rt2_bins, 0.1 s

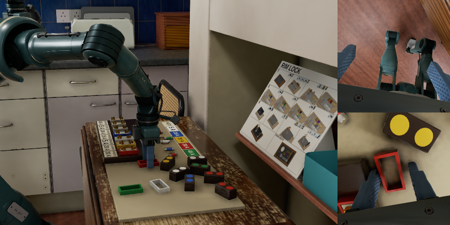R 289 -478 775, 0 0 -100, -60 -80 0, 44. L 311 167 1076, 0 0 -100, 0 -100 0, 110. Base. Camera -701 -1288 1294, 77 57 -27, 60 -80 1

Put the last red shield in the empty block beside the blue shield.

0 128 128 128 128 128 128 187 128 128 128 128 128 128 0 128 128 128
